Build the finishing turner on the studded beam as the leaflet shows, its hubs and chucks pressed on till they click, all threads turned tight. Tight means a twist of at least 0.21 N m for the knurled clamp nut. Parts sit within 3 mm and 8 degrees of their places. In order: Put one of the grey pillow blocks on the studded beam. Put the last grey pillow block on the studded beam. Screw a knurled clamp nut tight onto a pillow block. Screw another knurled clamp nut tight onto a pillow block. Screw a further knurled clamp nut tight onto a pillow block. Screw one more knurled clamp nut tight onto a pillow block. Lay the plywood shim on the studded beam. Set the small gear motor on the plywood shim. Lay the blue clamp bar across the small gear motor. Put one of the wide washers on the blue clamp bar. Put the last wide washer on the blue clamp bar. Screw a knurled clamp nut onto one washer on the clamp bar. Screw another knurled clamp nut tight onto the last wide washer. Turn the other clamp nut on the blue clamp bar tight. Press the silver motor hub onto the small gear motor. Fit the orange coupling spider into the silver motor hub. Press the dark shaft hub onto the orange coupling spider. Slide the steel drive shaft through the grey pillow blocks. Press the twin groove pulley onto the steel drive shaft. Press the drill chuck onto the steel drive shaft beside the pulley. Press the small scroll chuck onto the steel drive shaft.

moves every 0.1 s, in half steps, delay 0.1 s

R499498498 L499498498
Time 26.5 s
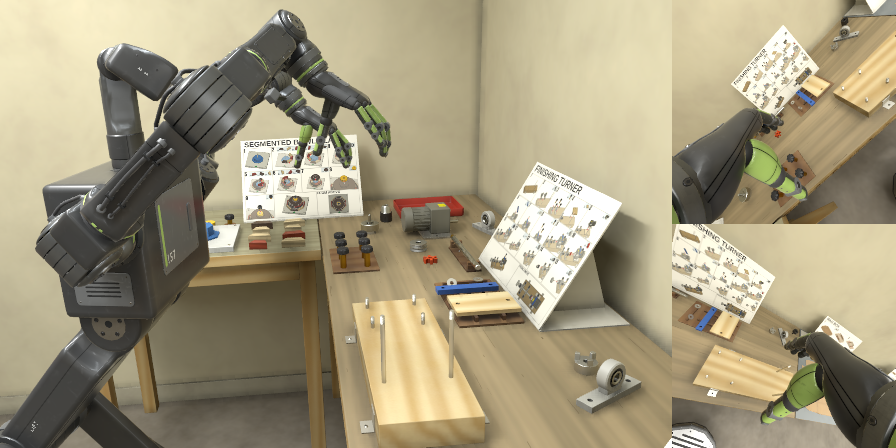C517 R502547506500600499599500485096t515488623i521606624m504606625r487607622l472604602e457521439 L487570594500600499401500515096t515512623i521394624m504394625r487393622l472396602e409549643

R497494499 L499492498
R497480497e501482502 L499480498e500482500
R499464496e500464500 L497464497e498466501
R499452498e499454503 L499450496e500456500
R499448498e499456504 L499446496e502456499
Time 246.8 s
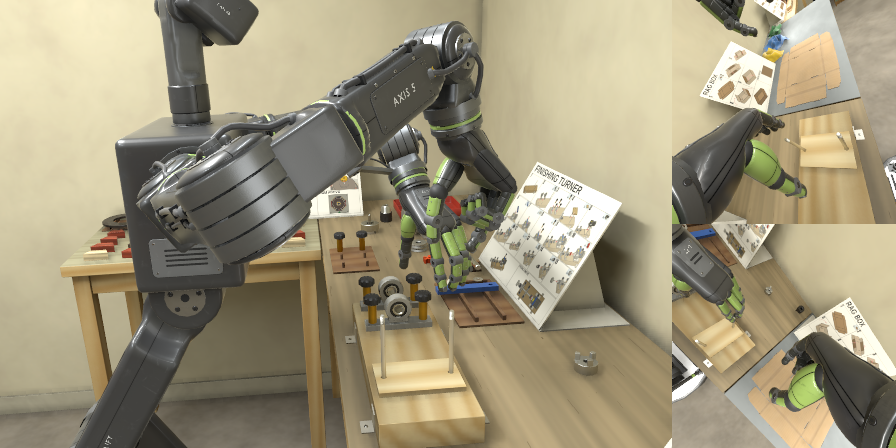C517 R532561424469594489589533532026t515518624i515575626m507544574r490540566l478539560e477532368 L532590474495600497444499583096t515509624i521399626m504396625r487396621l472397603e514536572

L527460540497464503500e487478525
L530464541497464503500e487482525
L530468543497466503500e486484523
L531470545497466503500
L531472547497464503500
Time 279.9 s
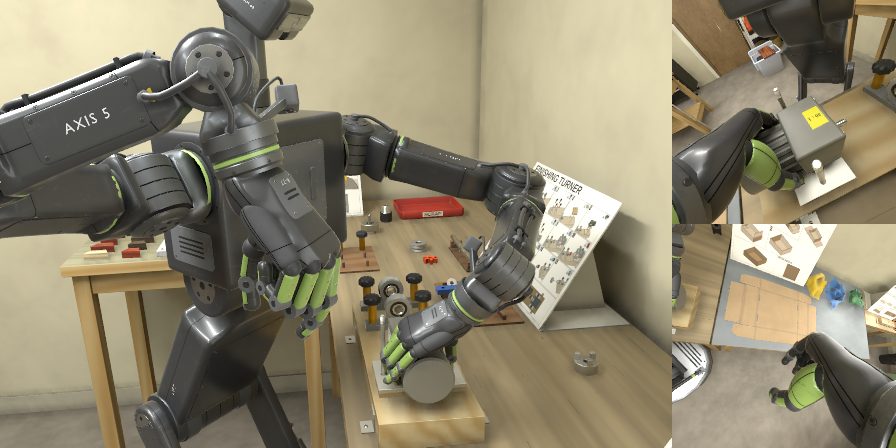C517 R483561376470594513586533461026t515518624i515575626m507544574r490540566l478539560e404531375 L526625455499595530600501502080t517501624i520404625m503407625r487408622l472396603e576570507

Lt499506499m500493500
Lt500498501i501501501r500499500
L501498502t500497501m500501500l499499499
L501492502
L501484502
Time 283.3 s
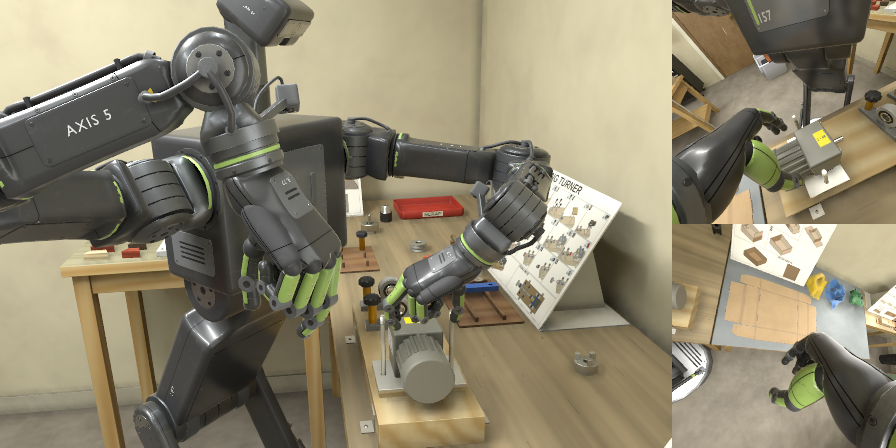C517 R483561376470594513586533461026t515518624i515575626m507544574r490540566l478539560e404532375 L531600454498596528600500506068t515493624i524411626m506409625r490460566l479461560e579559509

L556462533494474500500t500493500i500510500m500512500
L566472536492472500500t500496500i500509500m500511500
L570482537491470499500t500498500i500505500m500505500e509488581
L570490537492468496500t500497500i500503500m500503500e504490585
L570496537492470496500t500498500i500502500m500502500e499490578
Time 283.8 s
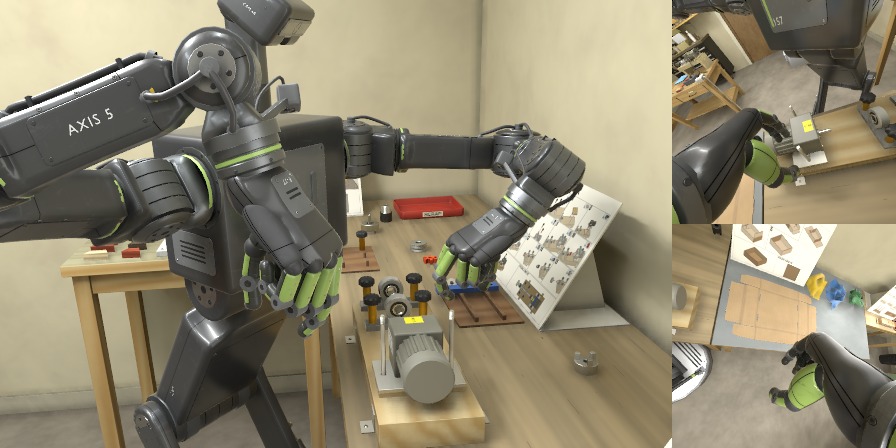C517 R483561376470594513586533461026t515518624i515575626m507544574r490540566l478539560e404532375 L546594462493598521595501530045t515484624i523424626m506423625r490460566l479461560e582557527

L570504537492470496500t500490499i500507499m500507499r500499498l500500498
L568508537492470496500t500496499i500503499m500502499r500500499l500500499
L566512536492470496500t500501500i500498500m500499500r500500501l501500500
L565518534494470495500r500500501l500500501
L563524533494472495500l500500501
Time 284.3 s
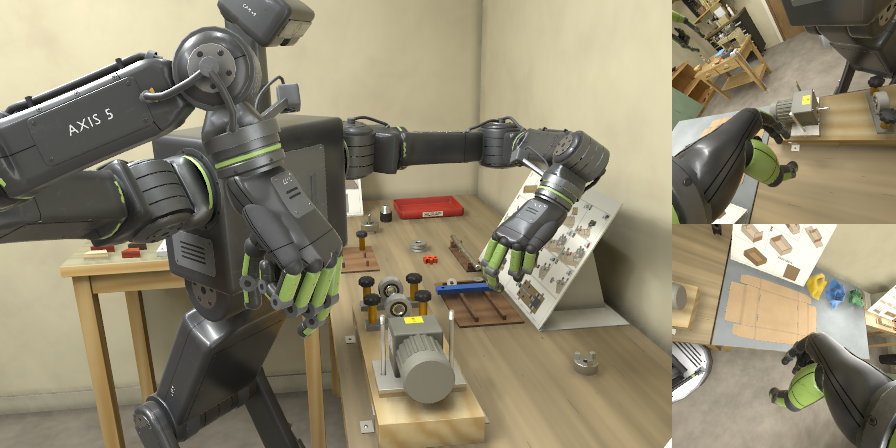C517 R483561376470594513586533461026t515518624i515575626m507544574r490540566l478539560e404533375 L567597472491599511581501559040t515480624i524425625m506426625r490460566l479461559e580556551

L560530531494472494500
L558538530494470494500
L556546531494468494500
L549554529494468494500
L541560523495468491500
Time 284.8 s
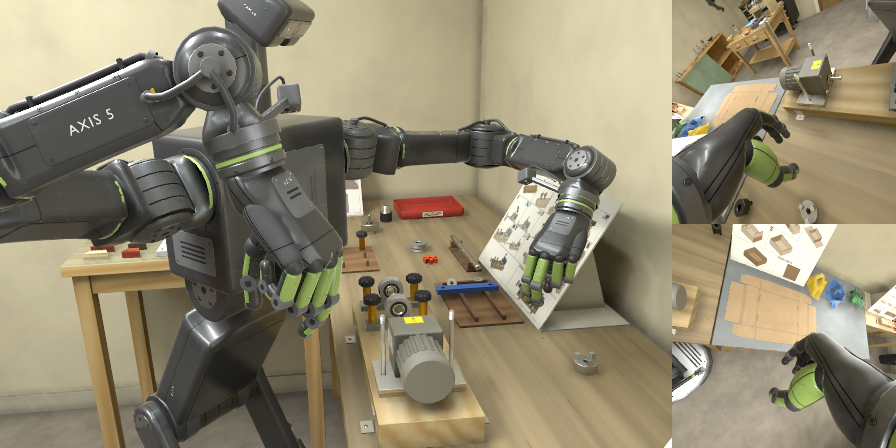C517 R483561376470594513586533461026t515518624i515575626m507544574r490540566l478539560e405533375 L582607479494600503563501578041t515481624i523425625m506425625r490460566l478461560e576558562

L533568517495470491500e486504528
L523572514496476493500
L516564510496484495500
L506548505499492498500
L501526502499496498500
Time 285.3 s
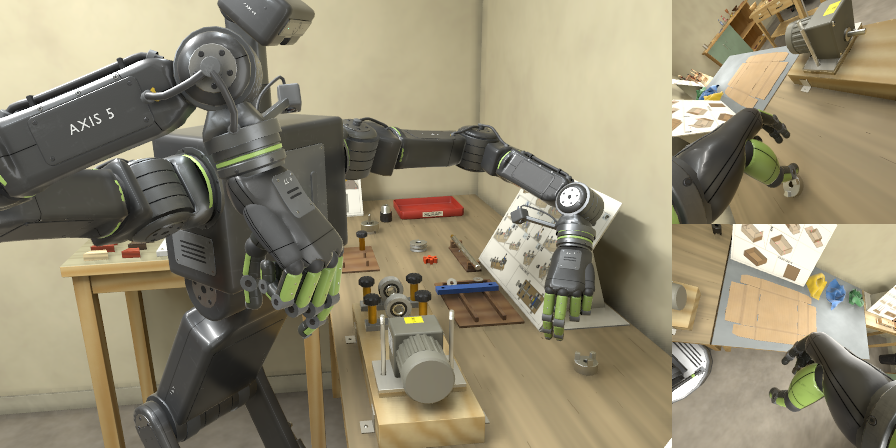C517 R483561376470594513586533461026t515518624i515575626m507544574r490540566l478539560e405532375 L590626482499600499544501590041t515481624i523425625m506425625r490460566l478461560e572561568

hold
L498498501
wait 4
L497496499
hold
hold
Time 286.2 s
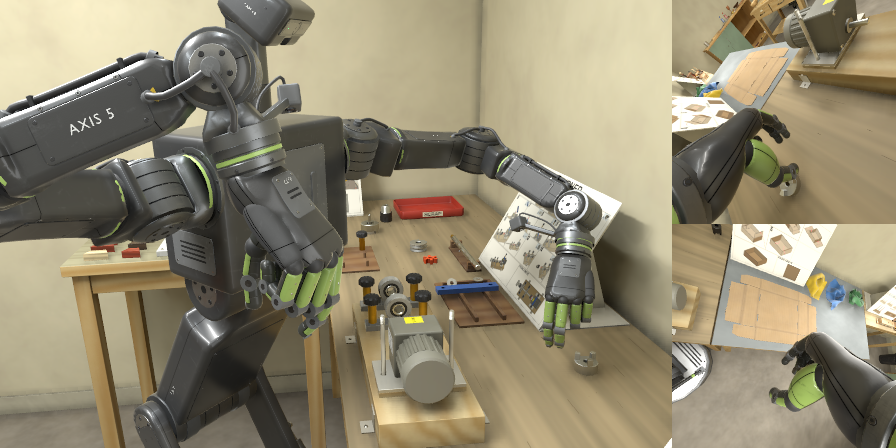C517 R483561376470594513586533461026t515518624i515575626m507544574r490540566l478539560e405532375 L590628482499600499543501590041t515481624i523425625m506425625r490460566l478461560e572562568

hold
B499501503
B497502513
B493504528
B490506542
B487508554
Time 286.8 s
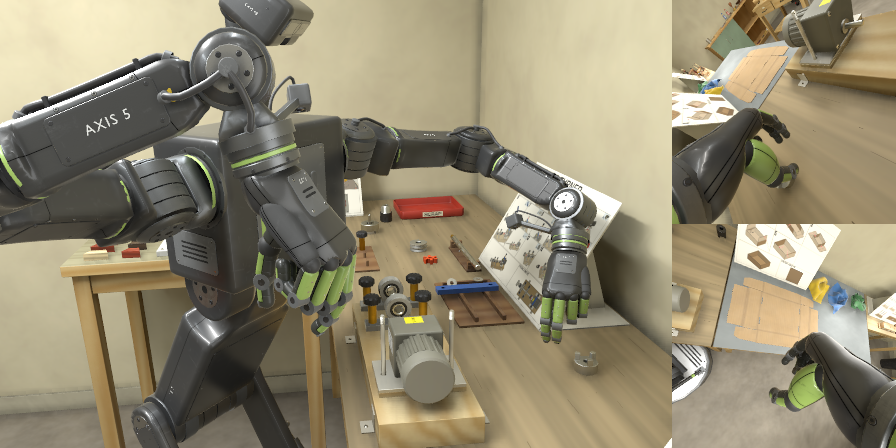C517 R489562379469594512588533466026t515518624i515575626m507544574r490540566l478539560e413533374 L590628491500600499538501593041t515481624i523425625m506425625r490460566l478461560e565562580

B484509563
B482509568
B482509571
B482509572
B483509568
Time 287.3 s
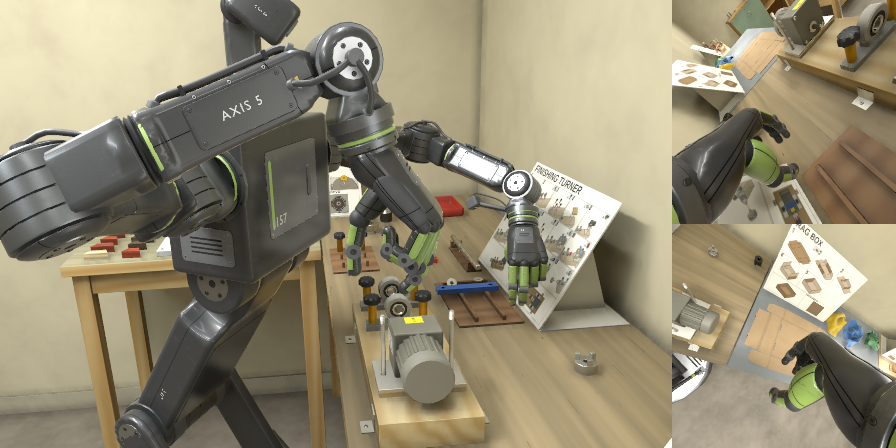C517 R510561398467594504593533487026t515518624i515575626m507544574r490540566l478539560e435533375 L584628530500600499516501599041t515481624i523425625m506425625r490460566l478461560e543562607

B485509561
B487508552
B490506541
B494503528
B497501513
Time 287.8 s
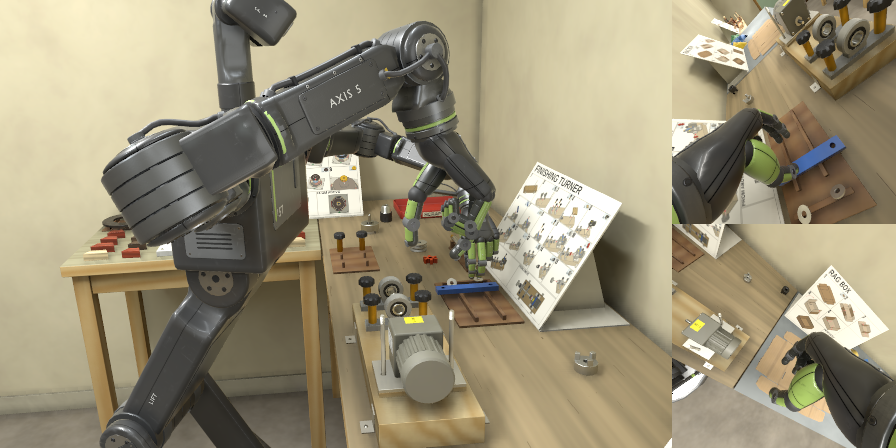C517 R528561421467594496594533508026t515518624i515575626m507544574r490540566l478539560e461532382 L569628566500600499493501600041t515481624i523425625m506425625r490460566l478461560e511562632

hold
L499498496
hold
hold
hold
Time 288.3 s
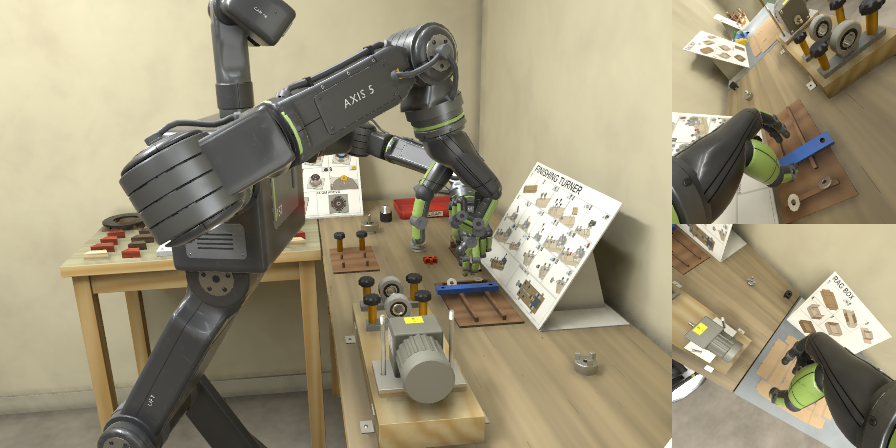C517 R529562421467594496594533509026t515518624i515575626m507544574r490540566l478539560e461532382 L568628566500600499492501600041t515481624i523425625m506425625r490460566l478461560e510562632

hold
hold
hold
hold
L499498498
L499500498
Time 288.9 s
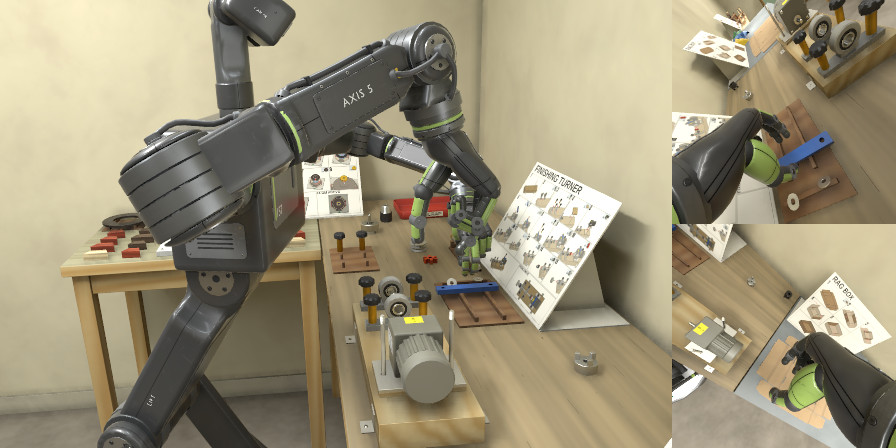C517 R528561422467594496594533509026t515518624i515575626m507544574r490540566l478539560e461532382 L568628567500600499492501600041t515481624i523425625m506425625r490460566l478461560e510562632

L501504497
L501510496
L501514496
L501514497
L499510498
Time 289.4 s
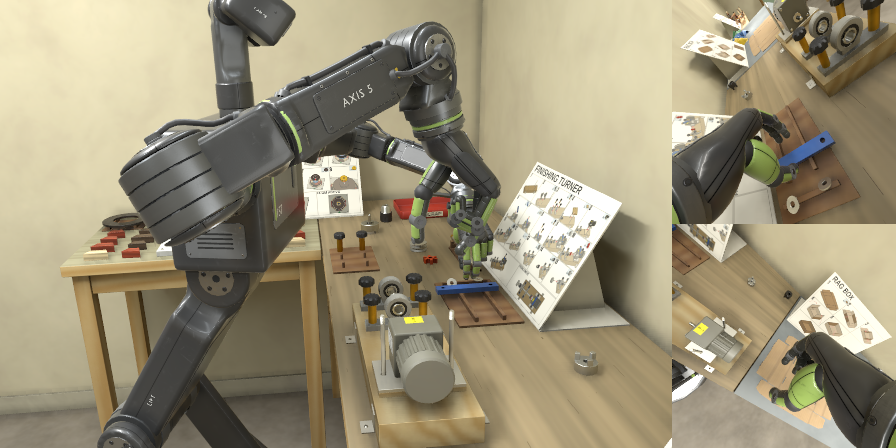C517 R528561422467594496594533509026t515518624i515575626m507544574r490540566l478539560e461532382 L569630566500600499492501600041t515481624i523425625m506425625r490460566l478461560e511563632

L497504499
L498500501
hold
hold
L497502499
L498508501
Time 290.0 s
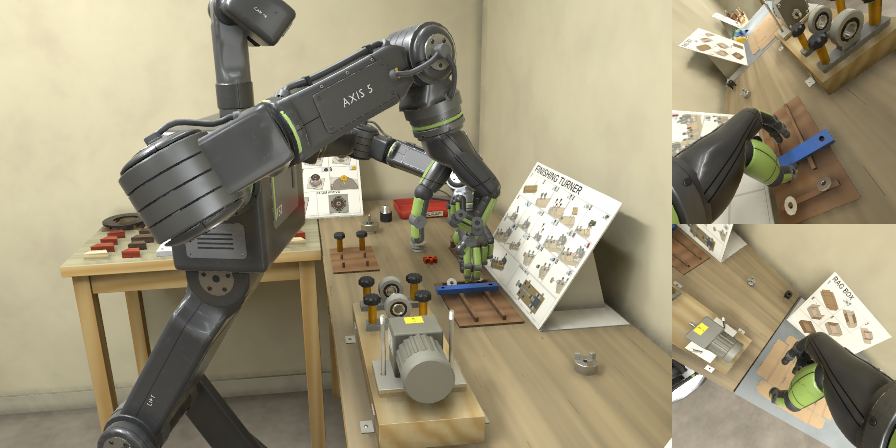C517 R528561422467594496594533509026t515518624i515575626m507544574r490540566l478539560e461532382 L569632566500600499492501600041t515481624i523425625m506425625r490460566l478461560e512564631

L498516501
L498522501
L498524501
L500520500500502500500
L498514501
